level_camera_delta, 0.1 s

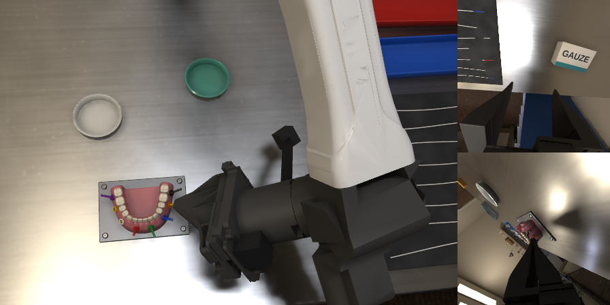R 4 528 141, -82 57 -8, 54 72 -43, 2. L 581 449 174, 2 100 2, 100 -2 0, 75. Camera 564, 10 93 36, 99 -11 0

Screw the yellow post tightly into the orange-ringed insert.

R500500500495503501498 L500500500500500500500
